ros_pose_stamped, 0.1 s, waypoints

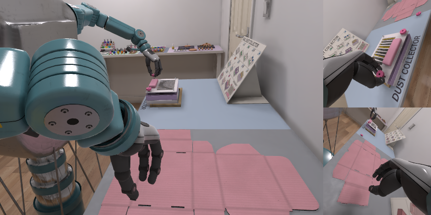R 432 -334 166, 0 0 -100, 34 94 0, 26, tips 15 26 124, 24 67 126, 6 67 125. L 312 599 108, 0 0 -100, -87 49 0, 18, tips 15 -29 124, 24 -63 125, 7 -62 125. Base. Camera 514 -613 418, -13 91 -39, 99 11 -6
right_pose: {position: {x: 0.4319, y: -0.3340, z: 0.1663}, orientation: {x: -0.175, y: -0.985, z: 0.000, w: 0.001}}
right_gripper: {position: 0.0260}
right_thumb: {thumb_x: 0.0154, thumb_y: 0.0264, thumb_z: 0.1243}
right_index: {index_x: 0.0242, index_y: 0.0675, index_z: 0.1257}
right_middle: {middle_x: 0.0063, middle_y: 0.0673, middle_z: 0.1251}
left_pose: {position: {x: 0.3121, y: 0.5994, z: 0.1081}, orientation: {x: -0.504, y: 0.863, z: -0.002, w: 0.001}}
left_gripper: {position: 0.0180}
left_thumb: {thumb_x: 0.0149, thumb_y: -0.0292, thumb_z: 0.1244}
left_index: {index_x: 0.0240, index_y: -0.0628, index_z: 0.1254}
left_middle: {middle_x: 0.0067, middle_y: -0.0616, middle_z: 0.1252}
base: {forward: 0.0000, left: 0.0000, turn_left: 0.000}

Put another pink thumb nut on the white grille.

right_pose: {position: {x: 0.4319, y: -0.3340, z: 0.1659}, orientation: {x: -0.168, y: -0.986, z: -0.003, w: -0.004}}
right_gripper: {position: 0.0263}
right_thumb: {thumb_x: 0.0154, thumb_y: 0.0265, thumb_z: 0.1243}
right_index: {index_x: 0.0241, index_y: 0.0675, index_z: 0.1257}
right_middle: {middle_x: 0.0062, middle_y: 0.0683, middle_z: 0.1259}
left_pose: {position: {x: 0.3121, y: 0.5994, z: 0.1021}, orientation: {x: -0.504, y: 0.863, z: -0.002, w: 0.001}}
left_gripper: {position: 0.0031}
left_thumb: {thumb_x: 0.0149, thumb_y: -0.0374, thumb_z: 0.1224}
left_index: {index_x: 0.0232, index_y: -0.0585, index_z: 0.1243}
left_middle: {middle_x: 0.0065, middle_y: -0.0575, middle_z: 0.1235}
base: {forward: 0.0002, left: 0.0003, turn_left: 0.000}
